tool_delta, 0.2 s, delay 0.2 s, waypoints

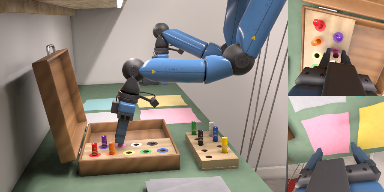R 74 288 1592, 0 100 0, -8 0 100, 94. L -94 375 1074, -26 97 -2, -7 0 100, 36. Base. Camera 449, -1 22 98, 100 4 0

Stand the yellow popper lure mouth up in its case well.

R500500500501500501500 L508500471500500500500 B500500500
